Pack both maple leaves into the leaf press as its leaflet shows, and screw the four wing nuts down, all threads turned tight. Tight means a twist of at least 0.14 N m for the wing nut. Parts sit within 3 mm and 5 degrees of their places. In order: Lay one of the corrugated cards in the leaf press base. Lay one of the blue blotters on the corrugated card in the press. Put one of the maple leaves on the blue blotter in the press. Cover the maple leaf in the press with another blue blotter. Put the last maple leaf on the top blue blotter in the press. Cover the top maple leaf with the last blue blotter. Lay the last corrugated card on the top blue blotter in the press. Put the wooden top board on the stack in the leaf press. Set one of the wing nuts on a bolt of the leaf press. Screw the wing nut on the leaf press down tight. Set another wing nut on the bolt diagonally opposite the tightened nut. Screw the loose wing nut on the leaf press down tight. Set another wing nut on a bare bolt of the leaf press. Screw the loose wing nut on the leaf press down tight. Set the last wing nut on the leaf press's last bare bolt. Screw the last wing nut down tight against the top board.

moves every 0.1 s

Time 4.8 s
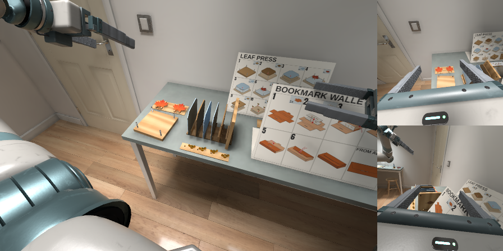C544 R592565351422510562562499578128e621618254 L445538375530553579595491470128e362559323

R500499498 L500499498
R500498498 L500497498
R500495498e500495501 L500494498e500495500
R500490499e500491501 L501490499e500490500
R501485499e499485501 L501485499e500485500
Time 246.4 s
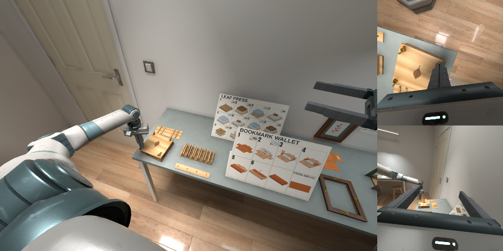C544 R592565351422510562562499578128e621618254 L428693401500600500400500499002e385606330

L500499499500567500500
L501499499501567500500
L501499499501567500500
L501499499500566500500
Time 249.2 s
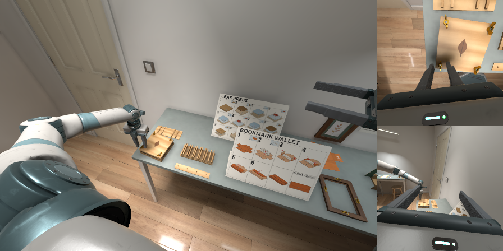C544 R592565351422510562562499578128e621618254 L428693401500600500600500492040e382594336

L500498499500435500500
L500499499500434500500
L501499498500434501500
L501499498500433501500
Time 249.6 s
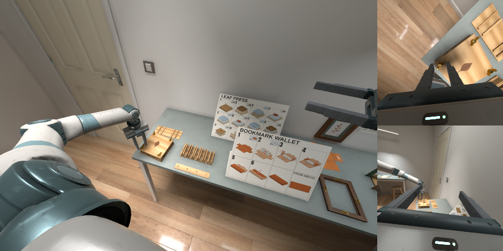C544 R592565351422510562562499578128e621618254 L428693401501600500575500566040e382596335

L501498499500433501500
L500498499500433500500
L500499498500433500500
L500499498500433500500
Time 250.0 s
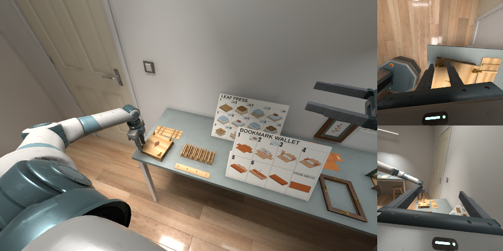C544 R592565351422510562562500578128e621618254 L428693401500600500512500599040e383598333

L500499499500434500500
L500499499500434500500
L500498499500434500500
L500499498500433500500
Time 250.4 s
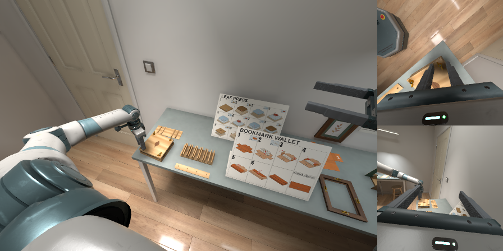C544 R592565351422510562562499578128e621618254 L428693401501600500428500570040e383602332

L501498498500433500500
L500499498499433500500
L500498499499433500500e507512498
L500499499499433500500
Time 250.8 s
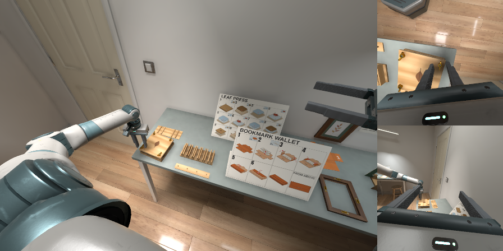C544 R592565351422510562562499578128e621618254 L428693401501600500400501505040e385606330

L500499499500434501500
L500499498500434501500
L501499498500434500500
L500498499500433500500
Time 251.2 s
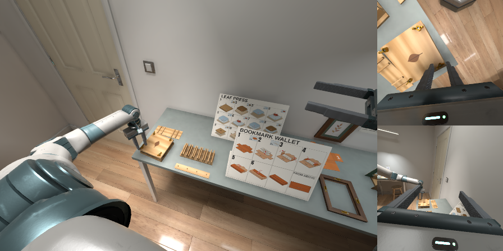C544 R592565351422510562562499578128e621618254 L428693401500600500436500423040e387611327

L500499498500433500500
L500499499500433501500
L501499498500433501500
L501499499500433500500
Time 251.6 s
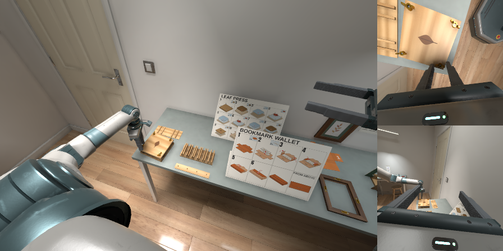C544 R592565351422510562562499578128e621618254 L428693401500600500513500401040e391619325

L500499498500437500500
L500499498500457500500e512513497
L500499498500478501500
hold
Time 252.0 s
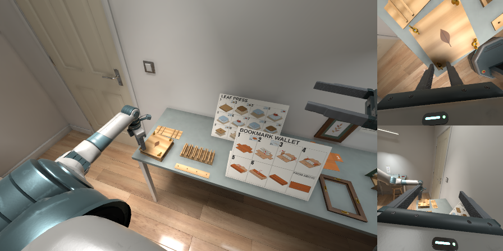C544 R592565351422510562562499578128e621618254 L428693401501600500566499425040e395624322

L500498499500499500460
hold
hold
hold
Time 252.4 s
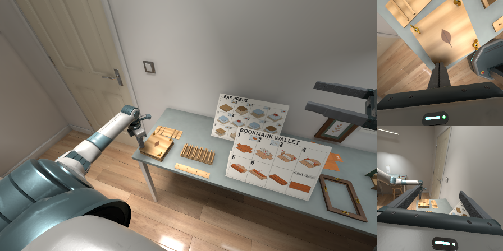C544 R592565351422510562562499578128e621618254 L428693401501600499566499425002e395624322

L500498499501504501500
L500498499501523500500
L500498499501545500500
L500498499500560500500
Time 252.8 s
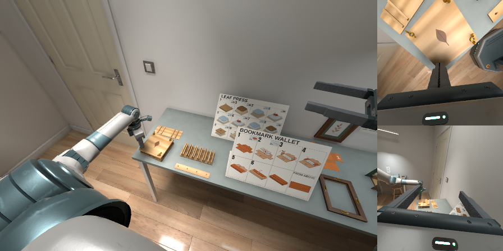C544 R592565351422510562562499578128e621618254 L428693401500600500546500411002e393622323

L500498499500565500500
L500498499500567500500
L500498499501567500500
L500498499501567500500
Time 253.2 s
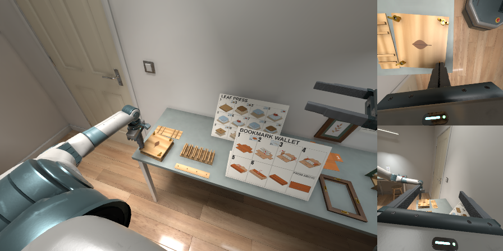C544 R592565351422510562562499578128e621618254 L428693401500600500477500403002e388615326

L500498500500567500500
L500498500500567500500
L500498500500567500500
L500498499500567500500
